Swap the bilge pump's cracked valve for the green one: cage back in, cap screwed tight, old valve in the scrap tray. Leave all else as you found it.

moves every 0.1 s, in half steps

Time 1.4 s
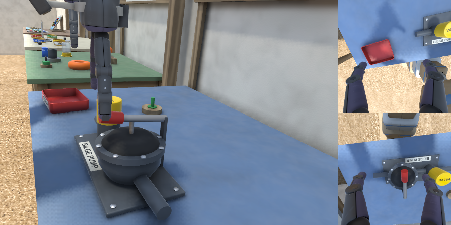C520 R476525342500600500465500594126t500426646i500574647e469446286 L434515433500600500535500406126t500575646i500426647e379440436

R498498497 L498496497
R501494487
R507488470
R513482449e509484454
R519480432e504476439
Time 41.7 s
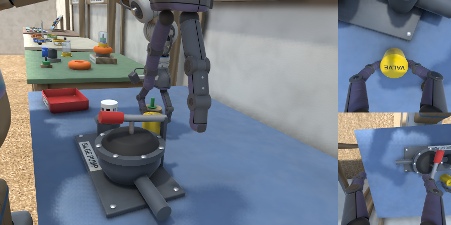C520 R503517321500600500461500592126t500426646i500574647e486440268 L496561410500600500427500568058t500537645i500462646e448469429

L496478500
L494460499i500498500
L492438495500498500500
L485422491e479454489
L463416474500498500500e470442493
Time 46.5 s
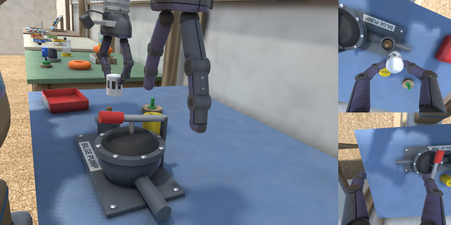C520 R503517321500600500461500592126t500426646i500574647e486440268 L471531402500600500424500565033t500526646i500475646e430448437

L506540593e491528553
L506552588e495534548
L506562581e497538544
L505570568
L502574553
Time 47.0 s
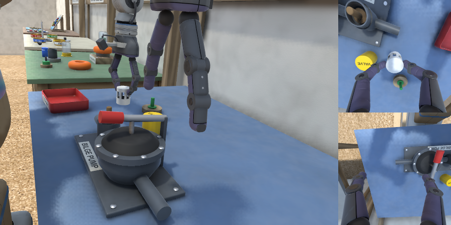C520 R503517321500600500461500592126t500426646i500574647e486440268 L473546424499600500424500565033t500526646i500475646e428457450

L501570532
L500560514
L498542504
L497524499
L497510499
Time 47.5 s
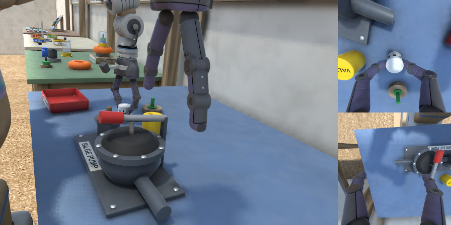C520 R503517321500600500461500592126t500426646i500574647e486440268 L473560429500600500424500565033t500526646i500475646e431466454

hold
hold
L499500498500502500500t500492498i500512497
L499500498500506500500t500501500i500501500
L497500499500506500500t500502500i500498500
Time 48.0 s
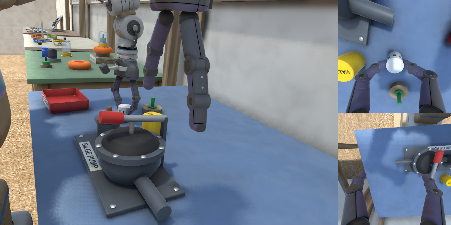C520 R503517321500600500461500592126t500426646i500574647e486440268 L473561429500600500426500567036t500527646i500474646e431466454

L497498499500506500500t500504500i500496500
Lt500508500i500491500
L499492498t500508500
L497480499t500504500
L496466498i500498500
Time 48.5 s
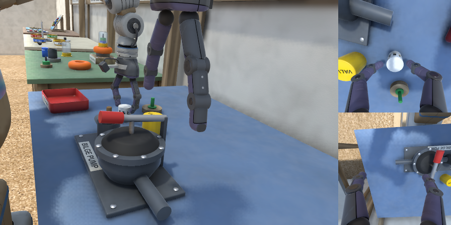C520 R503517321500600500461500592126t500426646i500574647e486440268 L473558429500600500427500568052t500535646i500466646e431465454

L496448490500498500500e489468490
L497436480e490460480
L494430457500498500500
L492434434500498500500
L491440418500498500500
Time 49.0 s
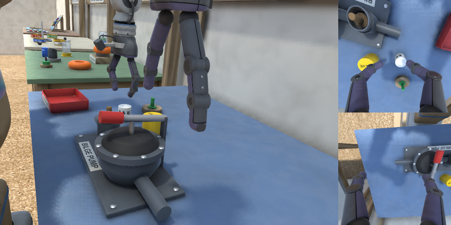C520 R503517321500600500461500592126t500426646i500574647e486440268 L473542418501600500426500567052t500535646i500466646e429456448

L490450412
L488458409498498501500
L487466407e519478443
L488480413498498501500
L491496425500498500500
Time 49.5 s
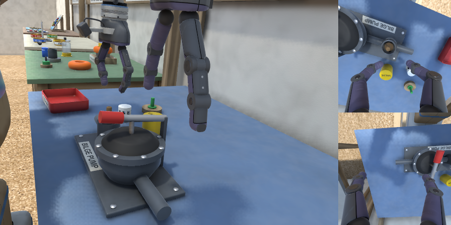C520 R503517321500600500461500592126t500426646i500574647e486440268 L470535397500600500425500566052t500535646i500466646e433449435

L493516448
L496528474
L495522492
hold
hold
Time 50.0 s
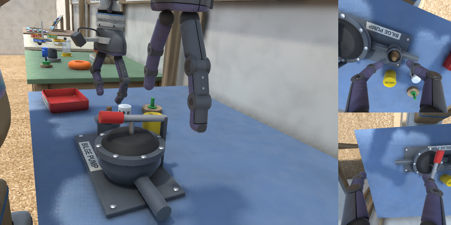C520 R503517321500600500461500592126t500426646i500574647e486440268 L470539390500600500424500565052t500535646i500466646e437452431

hold
L498514501t500494500i500506500
L498532501t500488500i500512500
L498538501t500495500i500505500
L497536499t500496499i500507498
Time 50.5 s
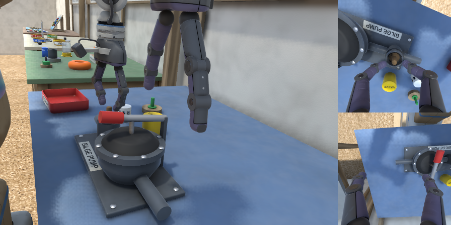C520 R503517321500600500461500592126t500426646i500574647e486440268 L470545390500600500424500565036t500527646i500474646e439455431

L497522499t500496500i500504500
Lt500495499i500507499
Lt500490497i500514496
Lt500499500i500502500
Lt500499502i500501502
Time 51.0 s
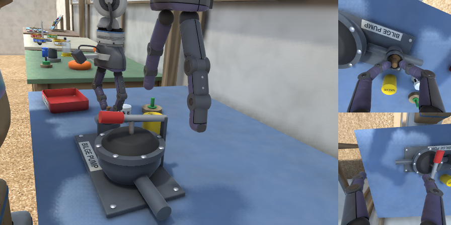C520 R503517321500600500461500592126t500426646i500574647e486440268 L470548390500600500424500565020t500520644i500483645e441457431

Lt500500502i500499503
Lt500497501i500502501
Lt500495500i500505500
Lt500495500i500505500
Lt500495500i500505500
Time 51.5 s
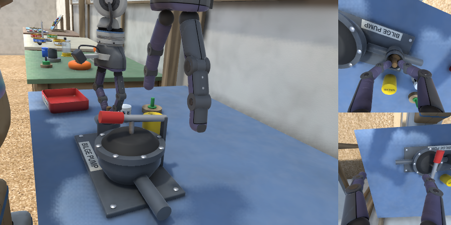C520 R503517321500600500461500592126t500426646i500574647e486440268 L470548390500600500424500565013t500516646i500486647e441457431

Lt500495500i500505500
Lt500499500i500501500
Lt500496498i500507497
Lt500492496i500513494
Lt500489495i500517492
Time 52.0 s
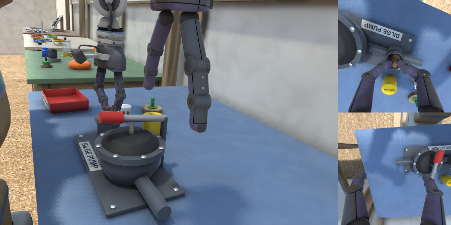C520 R503517321500600500461500592126t500426646i500574647e486440268 L470548390500600500424500565008t500513646i500488646e441457431

Lt500490496i500516493
Lt500490496
hold
hold
L498482501
L497464502
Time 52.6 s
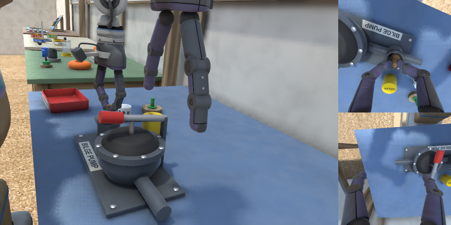C520 R503517321500600500461500592126t500426646i500574647e486440268 L470545390500600500424500565007t500513646i500488646e440456431

L493448504e477470500
L490446511e473468505
L477456531e466474526
L462468552
L447480573
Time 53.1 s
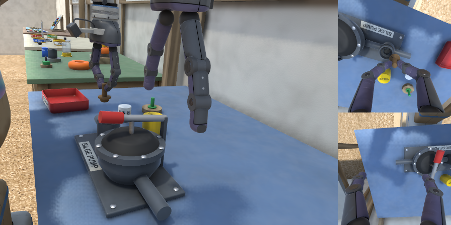C520 R503517321500600500461500592126t500426646i500574647e486440268 L464535397500600500424500565007t500513646i500488646e432449437

L438488586
L436496590
L437500591e426508574
L437506589e425512568
L436508590e416512562
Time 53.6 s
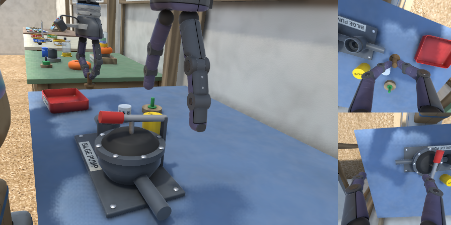C520 R503517321500600500461500592126t500426646i500574647e486440268 L448535421501600499424501566007t500513646i500488646e413451458

L436512587e414514551
L436514587e413526550
L438518586e419540548
L440522585e423548543
L444526580
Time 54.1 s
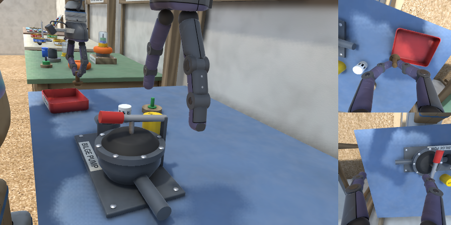C520 R503517321500600500461500592126t500426646i500574647e486440268 L432541444501600499424501566007t500513646i500488646e389460471

L450532571
L462536552
L475536532
L490520514
L497506502
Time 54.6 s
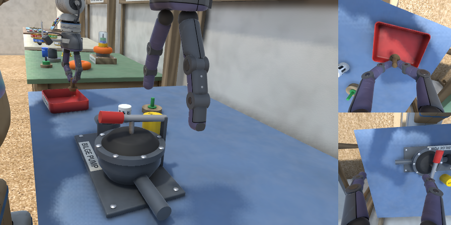C520 R503517321500600500461500592126t500426646i500574647e486440268 L425549454500600500424500565007t500513646i500488646e378472476

hold
hold
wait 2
L501496497
hold
L500496496
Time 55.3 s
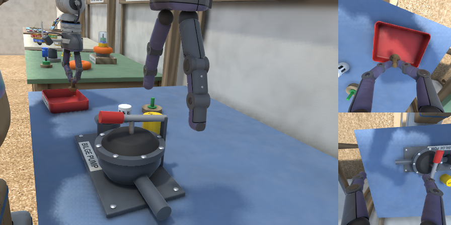C520 R503517321500600500461500592126t500426646i500574647e486440268 L425549454500600500424500565007t500513646i500488646e379471476

L500496496
hold
hold
L499512498e504498500
L499528498
L499540498
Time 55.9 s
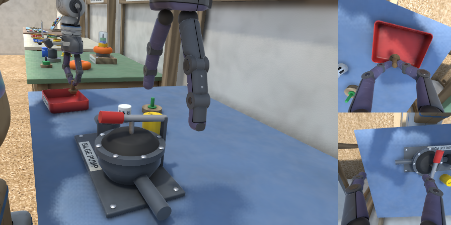C520 R503517321500600500461500592126t500426646i500574647e486440268 L425552454500600500424500565007t500513646i500488646e379471477

L498544497
L499536498
L499522498
L498508497
L498500497
